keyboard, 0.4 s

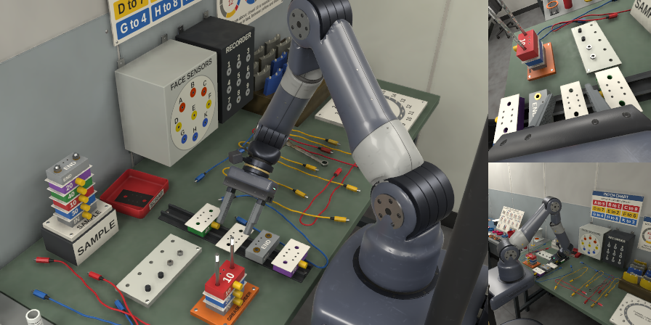R -12 882 968, -37 71 -60, -85 0 52, 61. Base. Camera 943, 1 59 81, 100 -1 0

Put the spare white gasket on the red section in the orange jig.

> a1 f27 s1
